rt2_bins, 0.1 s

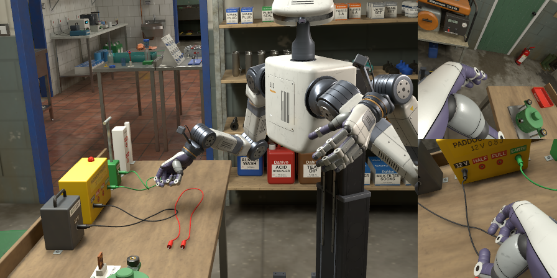R 455 -212 102, 43 56 -71, 60 -76 -24, 13, tips 17 27 106, 17 67 108, 7 43 74, -10 40 66, -21 39 60. L 326 492 426, 73 -44 -52, -46 -88 11, 96, tips 15 12 123, 21 -106 124, 4 -106 125, -13 -107 122, -28 -104 102. Base. Camera 949 1422 782, -36 -89 -29, -92 38 -4

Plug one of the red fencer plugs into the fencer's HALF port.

0 128 146 126 126 119 140 219 128 128 128 128 128 128 128 128 128 128 128 128 128 128 128 128 128 128 128 128 128 0 128 128 128 128 128 128 128 128 128 128 128 128 128 128 128 128 128 128
